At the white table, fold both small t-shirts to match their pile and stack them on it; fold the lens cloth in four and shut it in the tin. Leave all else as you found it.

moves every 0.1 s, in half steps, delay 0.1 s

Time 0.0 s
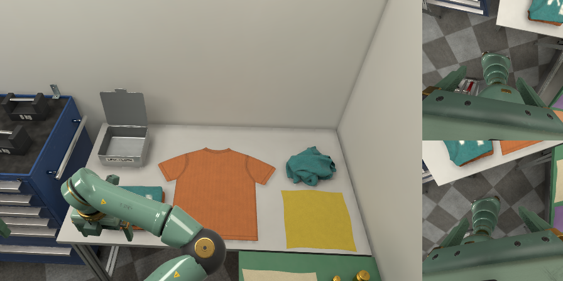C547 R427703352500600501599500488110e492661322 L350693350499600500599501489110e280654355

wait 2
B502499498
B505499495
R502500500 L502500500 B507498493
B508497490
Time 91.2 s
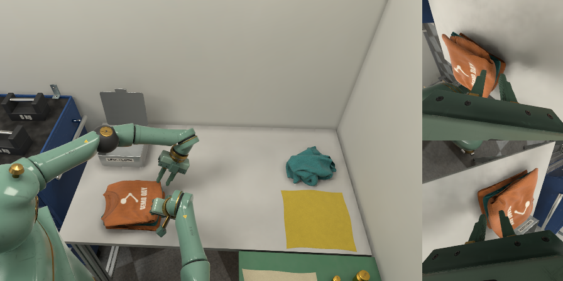C547 R448760402457584533411455501028e486713313 L449760438457585469589545499029e406694436

R524440475498492472500e526446498 L512438505504504474500
R532446464498484472500 L508444496503506476500
R535456454495478476503 L505454488503508478503
R537464448495472478500 L503462486505510482500
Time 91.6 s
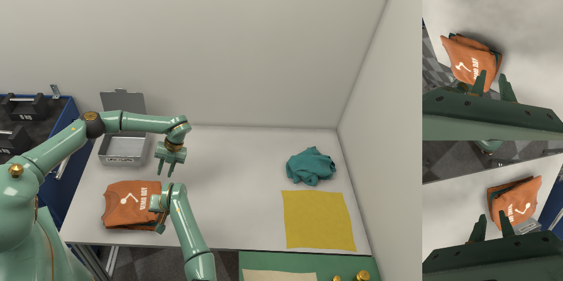C547 R455749395472592528404473492031e492701311 L451749438472592473596528496030e395687443

R537472446495470482500 L499470482505510484500e469494516
R537476448495468484500 L499474480503510486500
R535478450495468484500 L499478482503510490500
R533480450495468486500 L499480482505510490500
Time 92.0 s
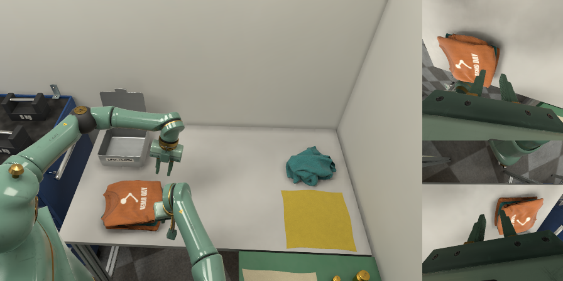C547 R463743384480596520405486470031e497692305 L450743434479595478598518489032e389685446

R535482448495466486503 L497480480505510490503
R535484448495466488500 L497482480505510490500
R533486450495468488500 L499484480504510492500
R533486452495468488500 L499486480504510492500
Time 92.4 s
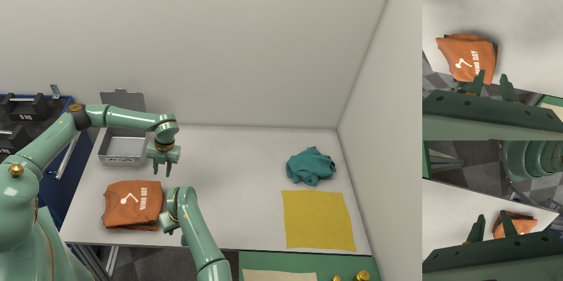C547 R470740373486598513415494448034e500684297 L450739430485598484598512482035e387684447

R533486450495466488500 L497486480504510492500
R533486450495468488500 L495486480504510492500
R535486452495468488504 L497486478504510494504
R533488452495468490500 L499486478504510494500
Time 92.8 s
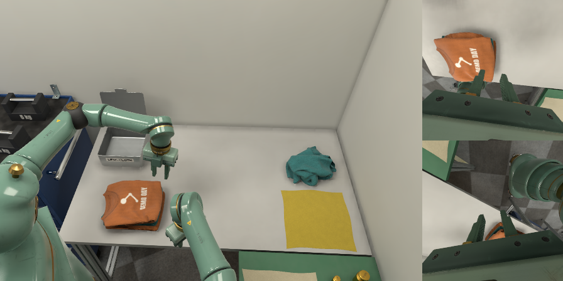C547 R478737363493600507430500429038e502677290 L450737426489599488597508475039e385682448

R533490452495466490500 L497488478504510494500
R535490452495466488500 L495488478504510494500
R535488450495466488500 L495488478504510492500
R535488450495468490500 L497490478504510492500
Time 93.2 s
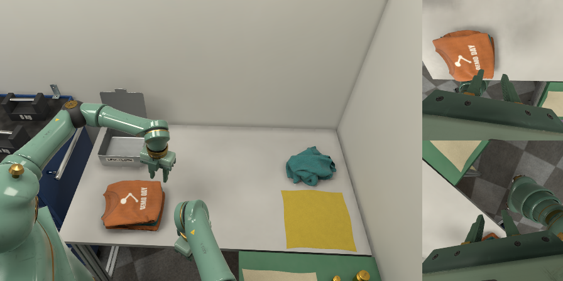C547 R485735352500600502450502413038e503672281 L449734421493600493595504468039e384681448

R535490452495468490504 L497490478504510494503
R533490452495470490500 L497490478506510494500
R531492456495472490500 L497490480504510494503
R526492459496474492500 L497490480504508496500
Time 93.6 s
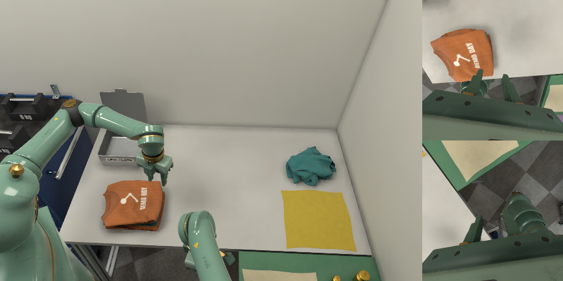C547 R493733342508600500472502404042e502667272 L449732416498600497592501461043e384680448

R524492467496478494500 L497492484504508496500
R522494471496482494500 L497494486
R515496477496486496500 L497496488502504498500
R511496481498488496500 L499496490502504498500
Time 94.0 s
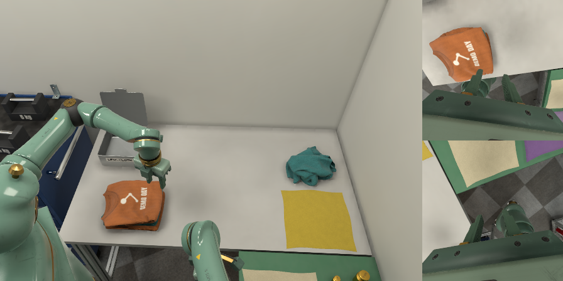C547 R498732336512599499486501401042e501665265 L448731413500600500590500457043e385679448

R509496488 L498498494
R504498494498498498500 L498498496500502500500
R500500498
R498500500500500500500
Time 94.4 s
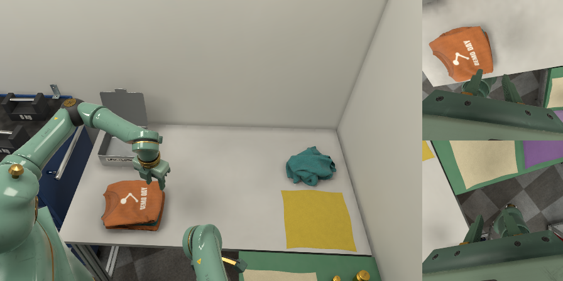C547 R499731334514599499489500401042e501665264 L448731412500600500589500455043e385679448

hold
hold
hold
L500500498
hold
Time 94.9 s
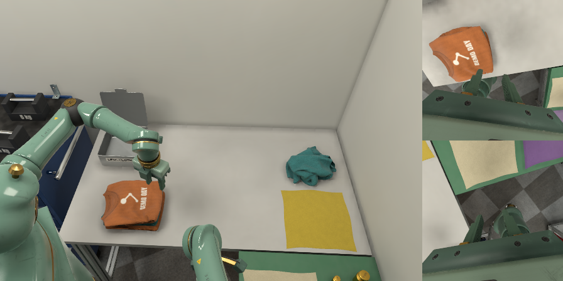C547 R499731334514599499489500401042e501665264 L448731412500600500589500455043e385679448

hold
hold
B500500501
B502498505
B505496512
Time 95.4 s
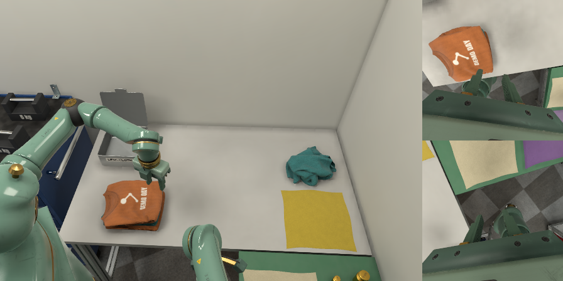C547 R499731334514599499490500401042e502665264 L448731412500600500590500455043e385679448

R502500498 B508493518
B511491524
B513489530
B516488535
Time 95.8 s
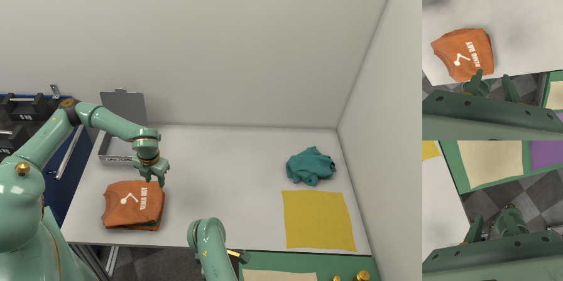C547 R503731341514599500496500400042e511665272 L447731416500600500592500461043e381679448

B518486541
B520484546
B522483549
B524481553
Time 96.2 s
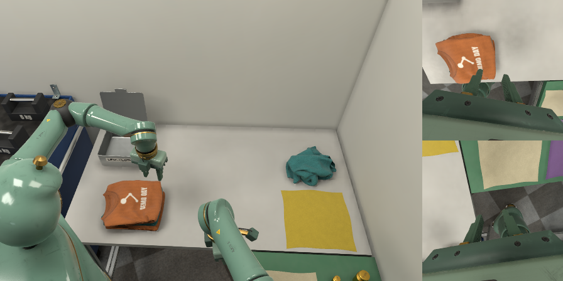C547 R508731356514599501508500400042e526665290 L444731423500600500596500473043e374679446

B526480556
B527480558
B527480560
B527479562
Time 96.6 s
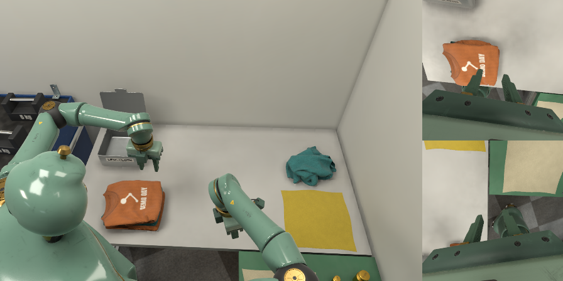C547 R514731377513599504525500403042e543665316 L439731432500600500599500490043e366679443

B527479561
B528479561
B527480559
B526480558
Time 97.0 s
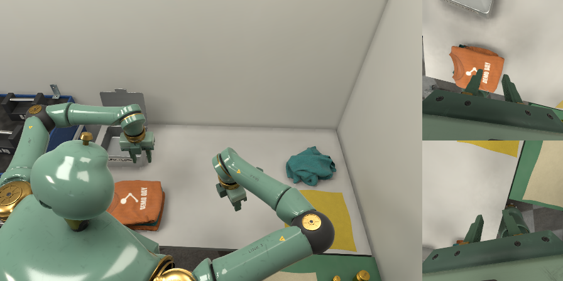C547 R515731401512599506543500410042e555665346 L431731441500600500600500508043e357679438

B525481556
B524482553
B522483549
B520484545
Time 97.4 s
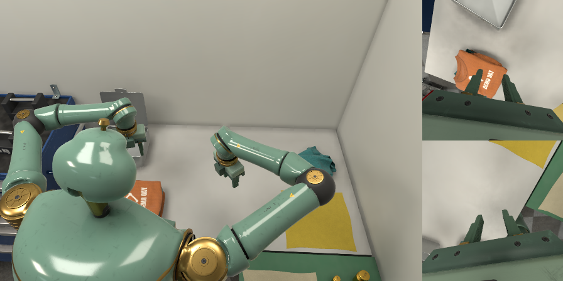C547 R512731422511599508557500418042e560665373 L422731448500600500597500525043e351679433

B518485541
B516487536
B514489530
B511491525
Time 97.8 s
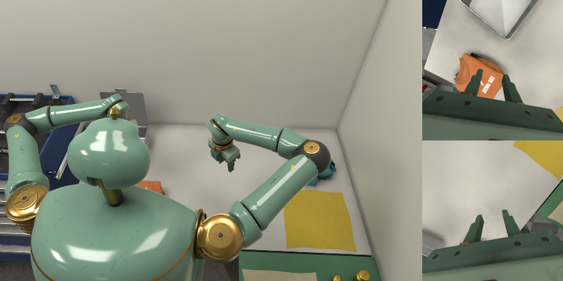C547 R508731436510599509566500425042e562665393 L416731452500600500593500536043e347679429

B508494519
B505496512
B503498506
hold
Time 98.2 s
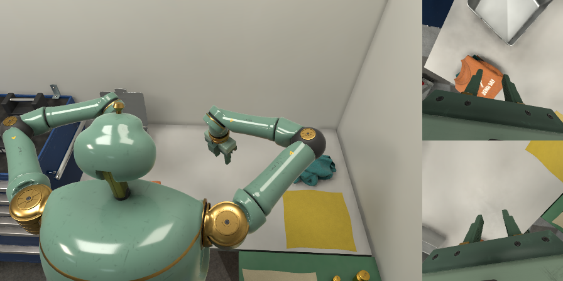C547 R506731442510599510570500429042e562665400 L413731453500600500591500541043e346679427

hold
hold
R516500503
R533500510
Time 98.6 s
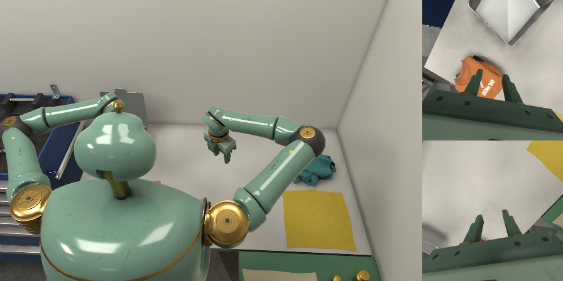C547 R506731443510599510570500429042e562665399 L413731453500600500591500541043e346679427

R555502517502498498500
R571502522502496498503
R577504525502496498500
R579504525502496498500
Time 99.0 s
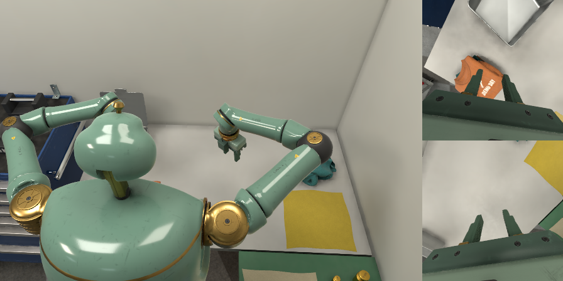C547 R519732447510599511571500430045e568666393 L413731453500600500591500541043e346679427

R579502525502498498500
R579502525504498496500
R579502527504496496500
R581504527
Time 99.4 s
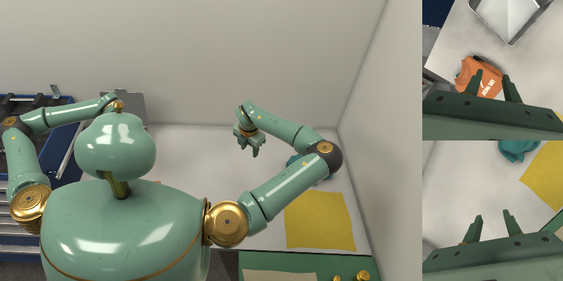C547 R536733452511598513573500432045e572668386 L413731453500600500591500541043e346679427

R581504527502498498500
R579504525504496496503
R579502525
R577502525502498498500
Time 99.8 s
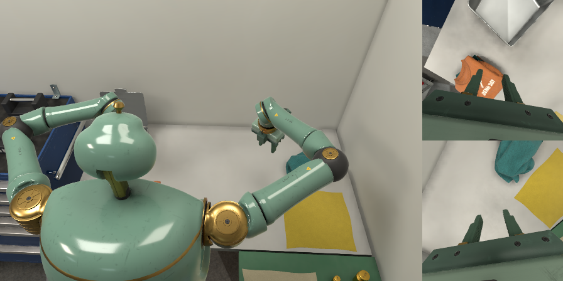C547 R554734458513598515575500434048e575670383 L413731453500600500591500541043e346679427

R577502527502496498500
R579504527504496496500
R581504527
R579502525502498496500
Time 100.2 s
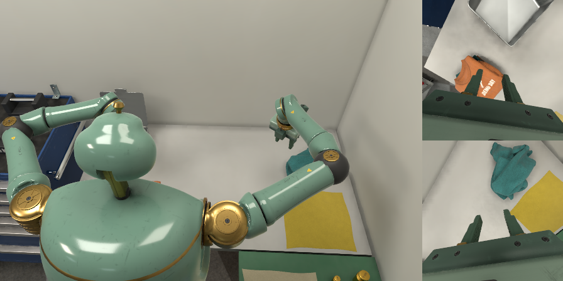C547 R571735464513598517576500436048e575672384 L413731453500600500591500541043e346679427

R577502527502496496500
R575502526504496498500
R561502520504498498500
R541500514
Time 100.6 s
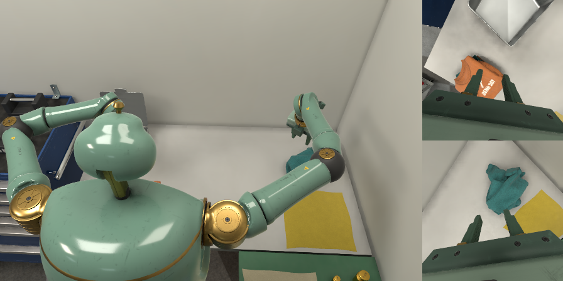C547 R588736469514597518578500437048e573674388 L413731453500600500591500541043e346679427

R522498507
hold
hold
hold
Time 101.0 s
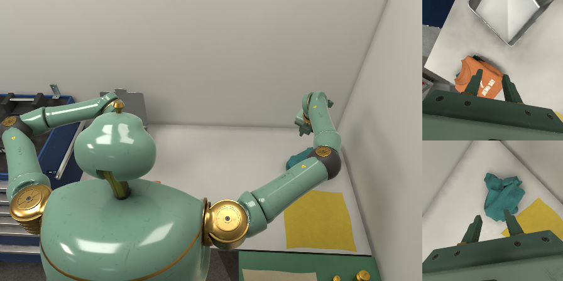C547 R592736470515597519578500437048e572674389 L413731453500600500591500541043e346679427

hold
hold
R498498502
hold
R498500500
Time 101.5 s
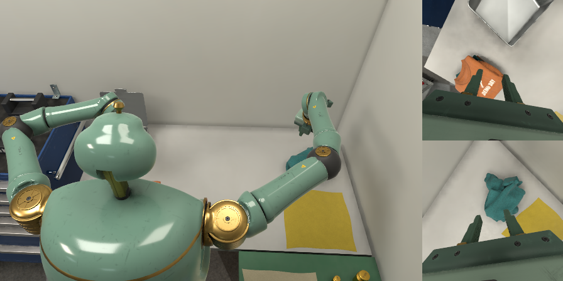C547 R592736471515597519578500437048e572674389 L413731453500600500591500541043e346679427

hold
hold
hold
R518512493504508496500
R537526484506516492500
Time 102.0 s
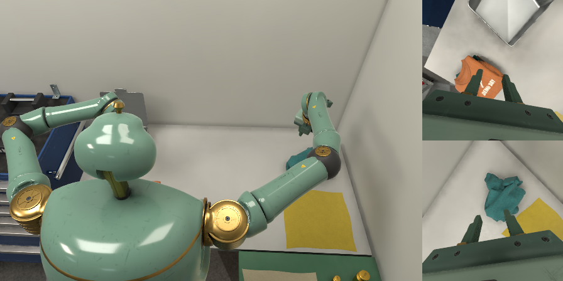C547 R593737470516597520576500436048e572675388 L413731453500600500591500541043e346679427

R545532481509520490500
R547530481509520490497
R545530483509520490500
R545532483509522490497
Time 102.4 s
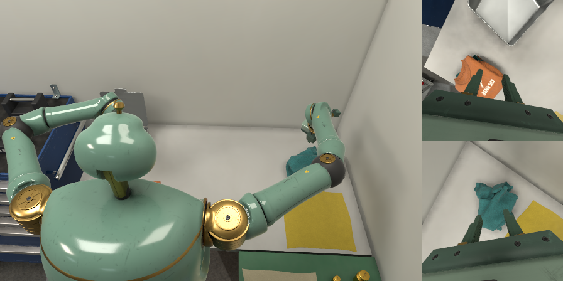C547 R603744466526594522566499425045e575678384 L413731453500600500591500541043e346679427

R545530483508520492500
R543528481506520492500
R527518488504512494500
R508504496
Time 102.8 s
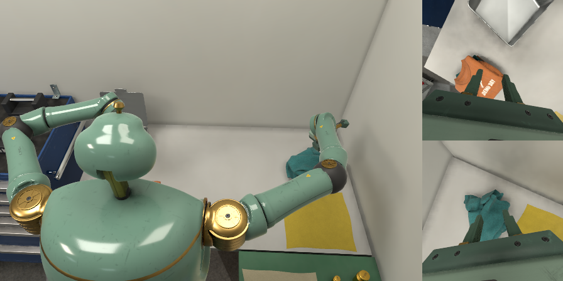C547 R612750463534591522556500417044e576681383 L413731453500600500591500541043e346679427

hold
hold
R500506500504508500500
R502512502506516500496
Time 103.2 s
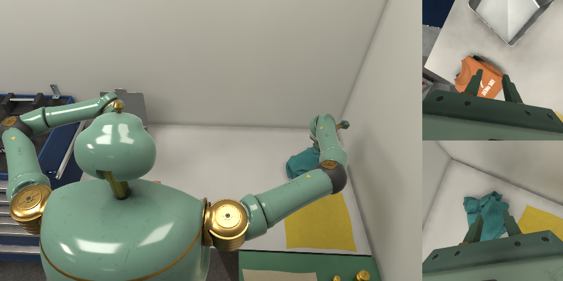C547 R612750463535591523554501416044e576681382 L413731453500600500591500541043e346679427

R504520502510522501500
R506524504512526501500
R508530504512526501500
R510532507512526501496
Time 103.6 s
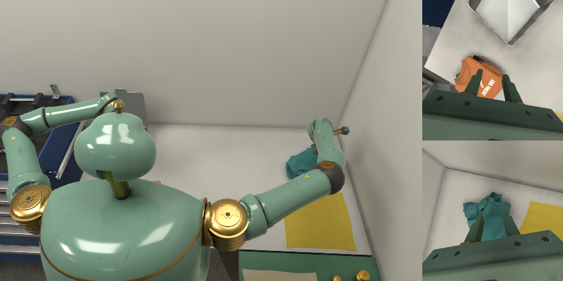C547 R613756464538589523537508408040e575684384 L413731453500600500591500541043e346679427

R512534507510520501500
R512532507508514500500
R512534507
R512534507502502500500
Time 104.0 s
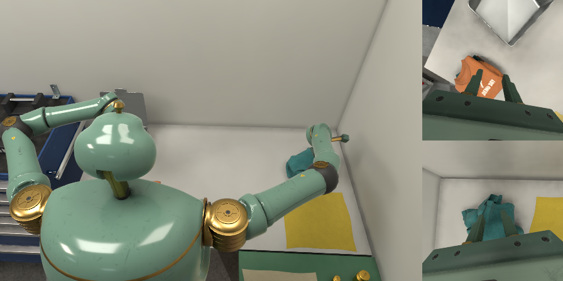C547 R616763466540588524527514405036e573689388 L413731453500600500591500541043e346679427

R514532507
R514530509
R515530511
R517530511
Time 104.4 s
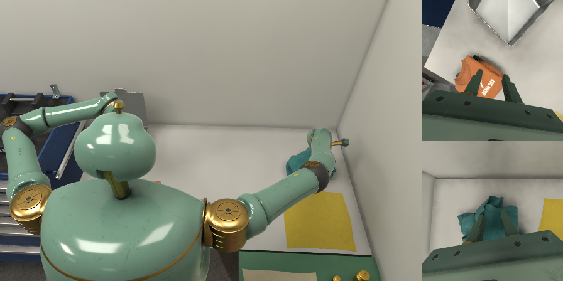C547 R619771468540588524526514405036e568695393 L413731453500600500591500541043e346679427

R514526509
R510518505
R506508502
hold
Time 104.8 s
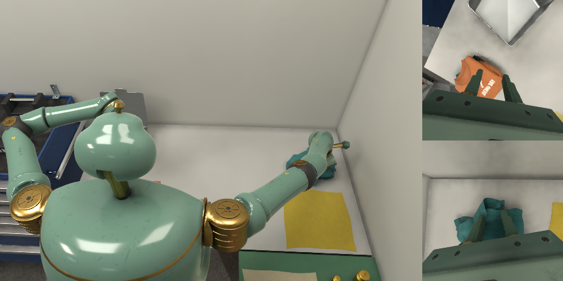C547 R621775469540588524526514405036e563701398 L413731453500600500591500541043e346679427

R500500500
hold
hold
R500504498498498494500
R500508496499494488500
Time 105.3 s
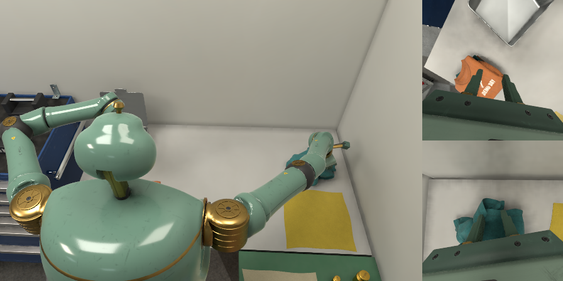C547 R621775469541588524527513405036e563701398 L413731453500600500591500541043e346679427

R498510496497492486500
R498512496497492488500
R498512496497492488500
R500512496497492488500
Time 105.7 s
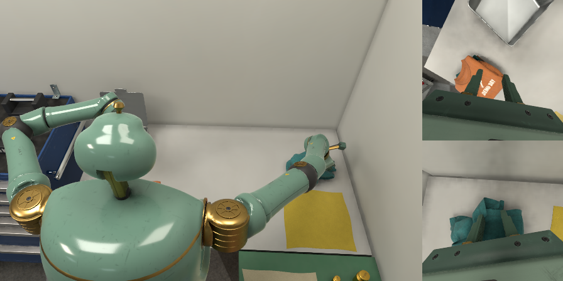C547 R621778468548584524533508406036e564701396 L413731453500600500591500541043e346679427

R500506498
hold
hold
hold
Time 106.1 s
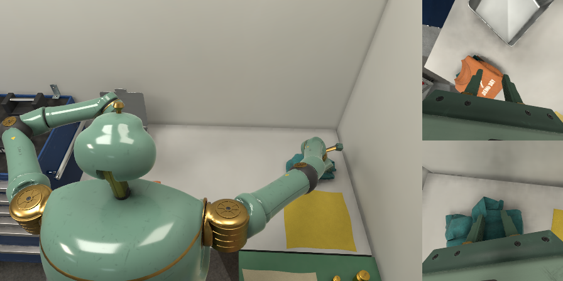C547 R621779468551583525536506407036e564701396 L413731453500600500591500541043e346679427

hold
R500502498
hold
R500502500
hold
R502502500
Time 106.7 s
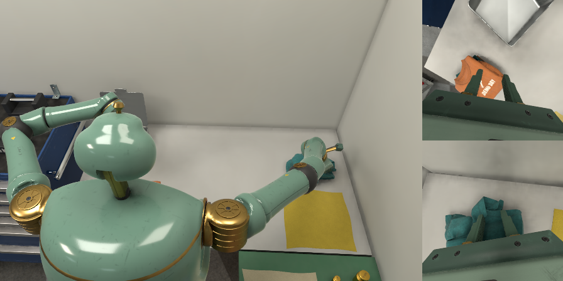C547 R621779468551583525536506407036e564701396 L413731453500600500591500541043e346679427

hold
hold
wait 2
R502502500500500500495
hold
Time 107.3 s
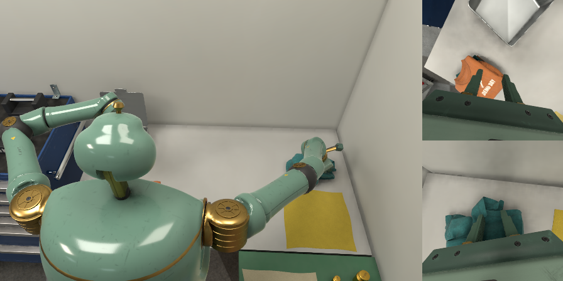C547 R621779468551583525536506407034e564702397 L413731453500600500591500541043e346679427

R500502498
R500502498
R502502498498500500496
hold
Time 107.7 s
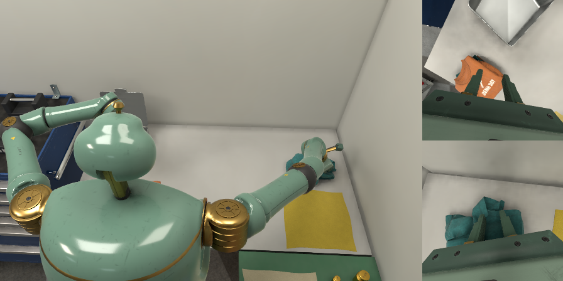C547 R621779468551583525536506407027e563702397 L413731453500600500591500541043e346679427

hold
R500504498
R500504498500500500495
hold
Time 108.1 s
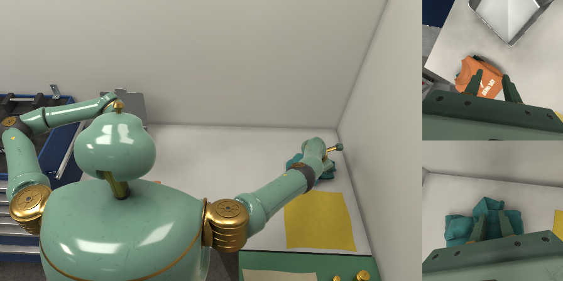C547 R621780468551583525536506407022e563702397 L413731453500600500591500541043e346679427

hold
hold
R502504498500500500495
hold
hold
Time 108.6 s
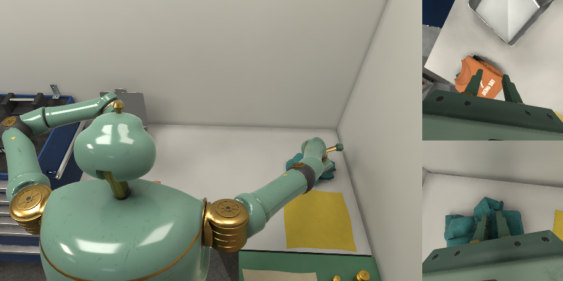C547 R621780468551582525536506407017e563703397 L413731453500600500591500541043e346679427

hold
R500502500498500500496
hold
R500504498
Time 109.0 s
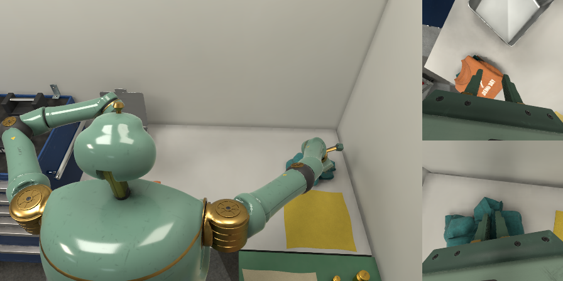C547 R621780469551583525536505407013e562703398 L413731453500600500591500541043e346679427

hold
R500502498500500500496
hold
R500504498500502500497
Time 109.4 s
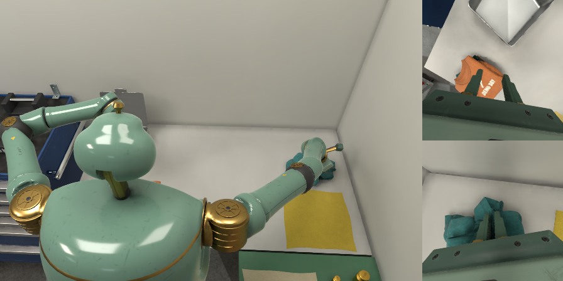C547 R622780468551582525537506407009e563703397 L413731453500600500591500541043e346679427

hold
R500502500500500500506
hold
hold
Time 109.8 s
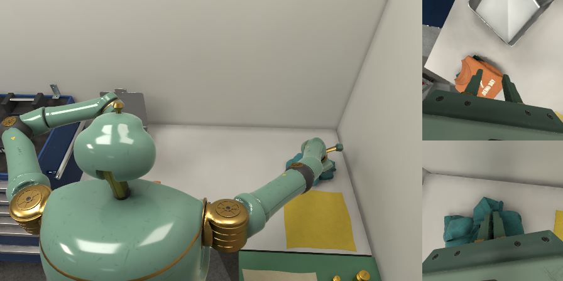C547 R622780468551582525536506407009e562703398 L413731453500600500591500541043e346679427

R500502500500500500497
hold
R500504500500500502506
hold
